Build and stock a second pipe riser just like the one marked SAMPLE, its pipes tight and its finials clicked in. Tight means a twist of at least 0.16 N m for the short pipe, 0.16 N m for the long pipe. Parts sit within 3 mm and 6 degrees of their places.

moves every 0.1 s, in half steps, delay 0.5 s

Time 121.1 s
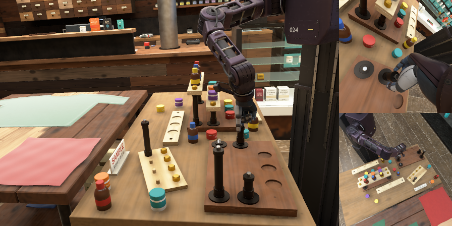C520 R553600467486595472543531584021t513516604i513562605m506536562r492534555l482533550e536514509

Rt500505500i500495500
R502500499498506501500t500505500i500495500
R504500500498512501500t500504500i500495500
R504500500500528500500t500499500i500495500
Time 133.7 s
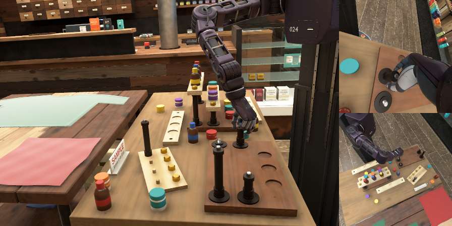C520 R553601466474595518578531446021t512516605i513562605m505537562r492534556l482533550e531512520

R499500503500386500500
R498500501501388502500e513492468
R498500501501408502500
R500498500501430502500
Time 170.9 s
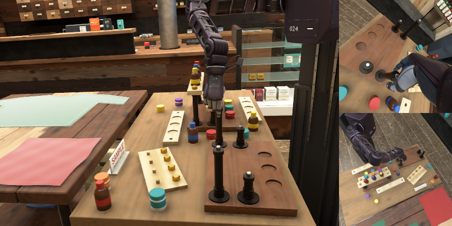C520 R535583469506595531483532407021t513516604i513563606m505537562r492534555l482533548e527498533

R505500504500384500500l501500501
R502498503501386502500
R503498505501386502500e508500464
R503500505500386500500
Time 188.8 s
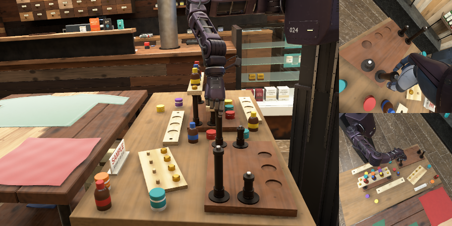C520 R535583469504595531488532406019t512517605i514560605m506538553r492535549l481535544e527499534

R502500499501510502500t500507498i501493498
R502500499501516502500t502522493i503480493m500500498r500500498l500501498
R500500500500524500500t504535485i506470485l500500498
R500500500498530501500t505537482i506467482m500500497r500500497
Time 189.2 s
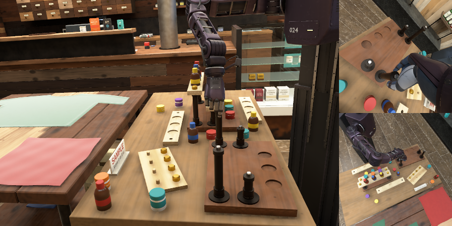C520 R535584469504595531487532406015t513520605i513558605m505536561r492534554l482533549e527499534

R500500500498532501500t504530488i505473488m500500497l501500498
R498500501500532500500r500500498
R498500501502534499500i504475489m500500497r500500498l501501498
R500500500503534501500t502521493i502482493r500500498l500500498
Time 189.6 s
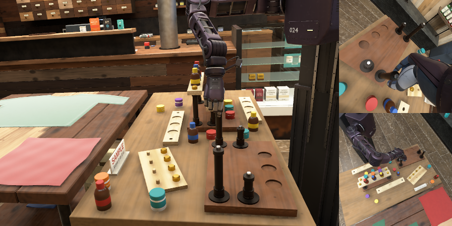C520 R535584469506595531480532407012t512521604i513555605m505536562r492534555l482533550e527500534

R500500500503534501500i502481493m500500497r500500498l500500498
R501500502500534500500t502520494i502483494r500500498l500500498
R499500503500534500500t502522492i503481493m500500498r500500498e501500497
R499500503500532500500t502525490i504478491m500501498r500501498
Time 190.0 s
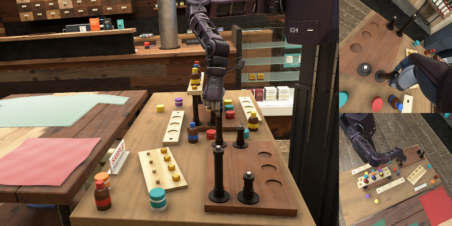C520 R535584469513595528460531413010t513523604i513554605m505537558r492534552l483533547e527501535

R501500502503532501500t503529489i505474489l500501499
R501500502503534501500t503532486i506471486
R499500503502534499500t504535484i506468484m500501499r499501499
R499500503500532500500t505536482i506467482l500501499
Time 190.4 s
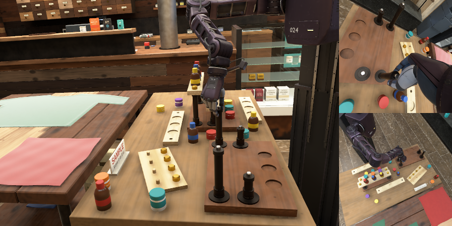C520 R535584469519595524440531426011t513522604i513554605m505537555r492534550l482533545e527503534

R499500503500528500500
R501500502502520499500t507537482r500501499
R501500502502514499500
R499500503502512499500
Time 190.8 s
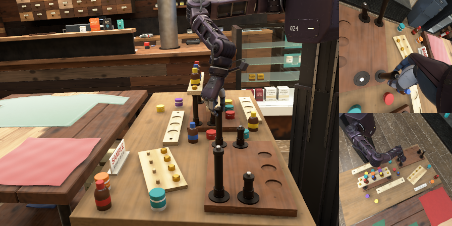C520 R535584469524595519424531442011t512523604i513554605m505537553r492535548l482534544e527503533

R500500504502512499500t510537482
R502500503502510499500e501494490
R502500503502510499500
R500500504502510499500t511537481
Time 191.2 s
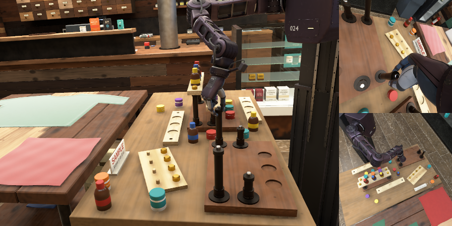C520 R535584469527595514415531457011t510523604i515553605m505538553r491535548l482535543e527505533

R500500504502512499500
R503498501500496500500t512537481i504469483
hold
hold
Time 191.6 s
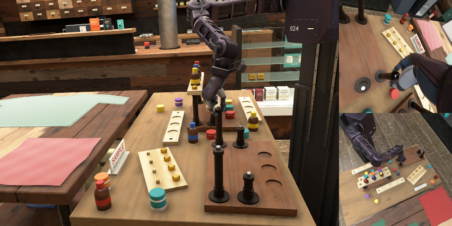C520 R535584469529595511412531464010t509523604i515553605m505538553r492536547l482535543e527505532

Rt512536481
hold
R503500501502506499500
R503500501503516498500
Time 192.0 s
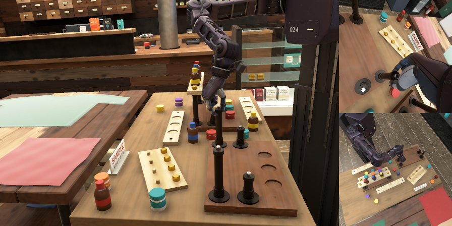C520 R535584469529595509409531470010t509523604i515553605m505538553r492536547l482535543e527505532

R503500501503524498500
R503500501503526498500
R503500501502526499500t512537481e502496487
R503500501502526499500e502488485
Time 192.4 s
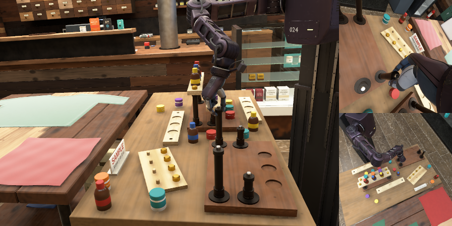C520 R535584469528595510411530466011t510523604i514554605m505538553r492536547l482535543e527505532

R503498501502522499500e502480485
hold
Rt514537481
R503500501502502499500
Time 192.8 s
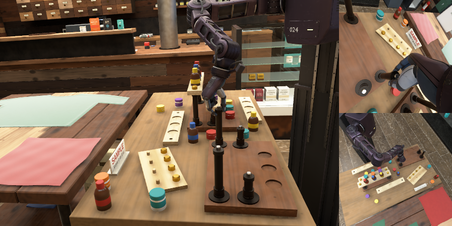C520 R535584469530595507407531479011t510523604i514554605m505538553r492536547l482535543e527505531

hold
Rt513531486i504474487
R503498501t506513497i501490497
Rt500499500i500501500
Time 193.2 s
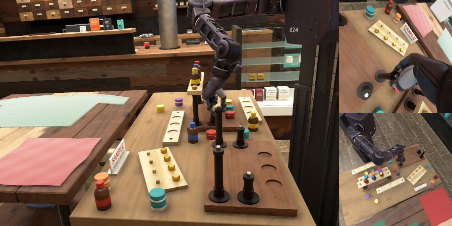C520 R535584469531595503405531492010t509523604i514553605m505538553r492536547l482535543e528503528

R503496501t500497500i500503500
Rt500495499i500504500
R503496498t502487499i499514500m500499504r500498502l500499501
Rt503488500i499515500m500498506r500498505l500498504
Rt503493500i499509500m500498506r500499504l500499503
Rt502499501i499501500m500500506r500500503l500500504
Rm500500504r500500502l501500503
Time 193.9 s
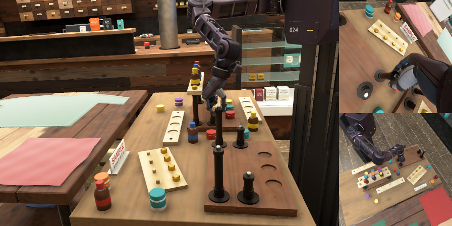C520 R535584469531595503405531492013t509521604i514555605m505538553r492536547l482535543e528503528

R503490501t500490500i499510500l501499503
R503468501t500484500i500517500r500500502l501499502
R503448498500496500500m500500501r500500502e500458504
R503432498500492500500l500500501e501436506
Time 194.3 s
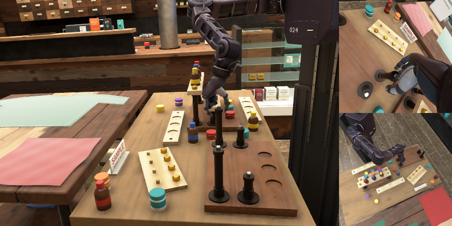C520 R535583469531595503405532493031t512509604i513570605m505536558r492534551l482533546e528502528

R504428500501484502500r500500502l500500501e504436510
R503436501499476503500e503448517
R502454503499470503500
R501466502499466503500
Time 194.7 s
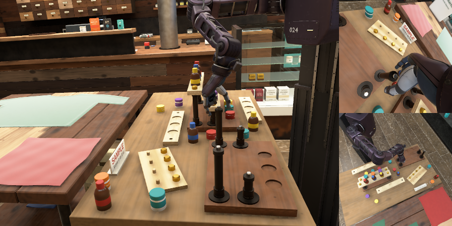C520 R535581469531595503405532493042t512502605i512577606m505536562r492534553l482533549e528501529

R503480501500464504500
R504488502499462506500
R504494502498462504500
R502498503498462504500
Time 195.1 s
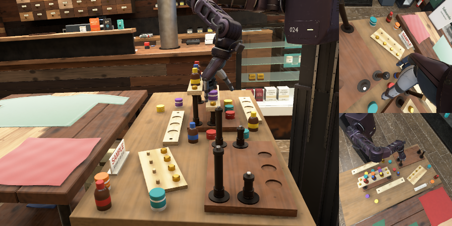C520 R535567469530595506406530483055t512494604i513585605m505536562r492534555l482533550e528489531

R503500505498462504500
R503502505497462502500
R502506503497464502500
R504508502497464502500
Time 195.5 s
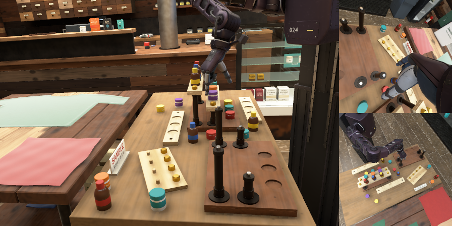C520 R535562470525596513413528459055t512494604i513585605m505536562r492534555l482533550e528486535

R505508504497464502500
R503508505497462502500
R503508505495464503500
R502508503495464503500
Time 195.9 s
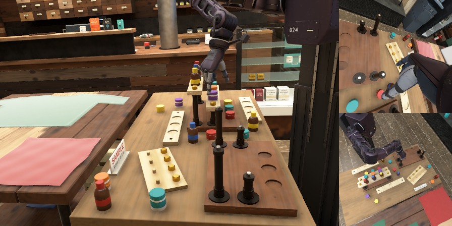C520 R534562471518597517427525436055t512494604i513585605m505536562r492534555l482533550e527486540

R502508503497464502500
R502508503497464502500
R505506504496466500500
R503506505496470500500
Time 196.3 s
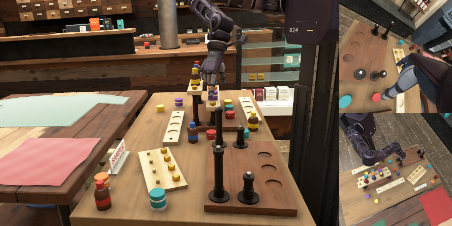C520 R534564472512598519446522419055t512494604i513585605m505536562r492534555l482533550e527488544

R502504503497474499500
R503504501498480501500e500494504
R502502499498488501500
hold
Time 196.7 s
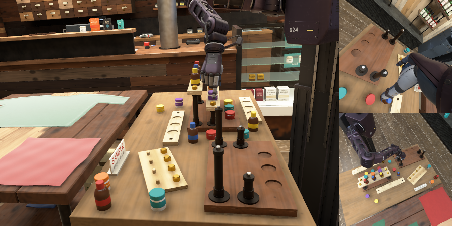C520 R534566473505598518469519407055t512494604i513585605m505536562r492534555l482533550e527489547

hold
hold
B497498501
B490494503
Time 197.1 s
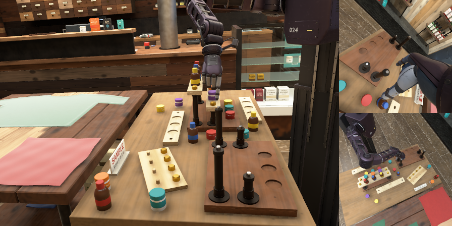C520 R534567474502599516487516402055t512494604i513585605m505536562r492534555l482533550e527489549

B482490505
B474485506
B467481508
B461477510
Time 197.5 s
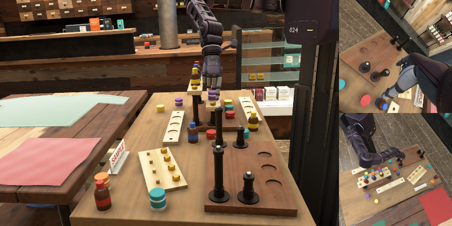C520 R534567474502599516489516402055t512494604i513585605m505536562r492534555l482533550e527489549

B456474512
R503500501 B452471513
B447469514
B443467515
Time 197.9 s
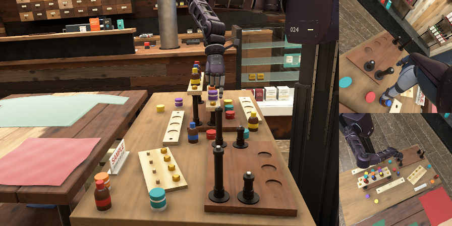C520 R537568478502599516490516402055t512494604i513585605m505536562r492534555l482533550e530489555

B442466515
B441465515
B441465516
B442465516
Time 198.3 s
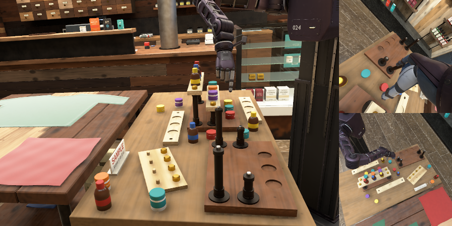C520 R550568496501599516494516401055t512494604i513585605m505536562r492534555l482533550e539489571

B444466515
B446468514
B451471513
B456474512
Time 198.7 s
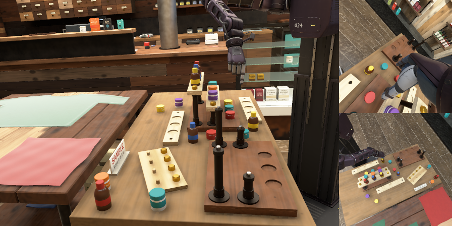C520 R564567519500599516498516401055t512494604i513585605m505536562r492534555l482533550e550489592

B461477510
B466480509
B474485507
B481489505
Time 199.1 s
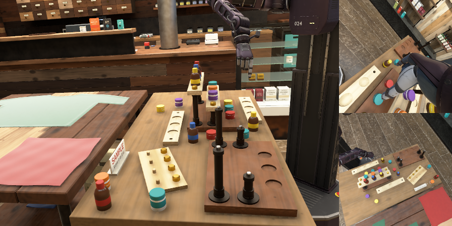C520 R577567542499599516503516401055t512494604i513585605m505536562r492534555l482533550e559489614

B488493503
hold
hold
B500500500
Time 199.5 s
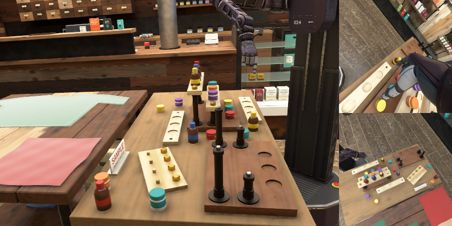C520 R585567556499599516506516401055t512494604i513585605m505536562r492534555l482533550e565489630

Rm500500501
Rt500499500i502501500m499501511
Rt500497500i505503500m499510529
Rt500496499i506504499m499535540
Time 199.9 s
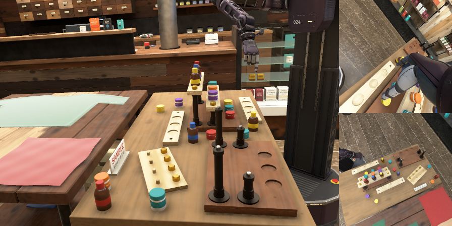C520 R588567563499599516507516402055t512494604i513585605m505536562r492534555l482533550e567489635

Ri505503499m501547531
Rm501543514
hold
Rm501511500
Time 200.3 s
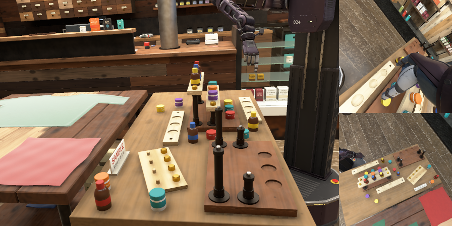C520 R588568563499599516507516402055t512493604i513585605m505536565r492534555l482533550e567489635

Rt500501500i501501500m500501500
R503502501500496500500t500504501i500499500m500496500
R504508502498488501500t501518504i500491502m500488500r500500498l500500499
R505514504496478500500t500503501i500499500m500499500r500499500l501500500
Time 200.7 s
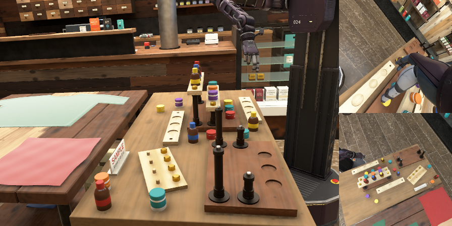C520 R588568563499599516507516402080t512490603i519587605m505579606r492534555l482533550e567489635

R503522505496470500500t500499500m500502500r500500501l500500501e496526512
R500528504497466499500r500500501l500500501e495534510
R500530504497464499500
R502530503496462498500
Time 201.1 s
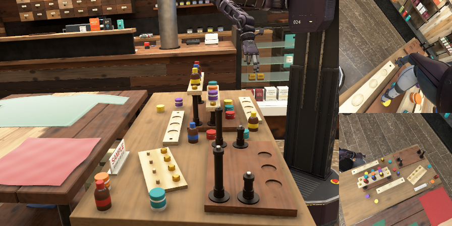C520 R588568563499599516508516402081t512491604i520586605m505587605r492534555l482533550e567489635

R501530502494460499500
R501530502494460499500
R500530504496462498500
R500530504496462498500
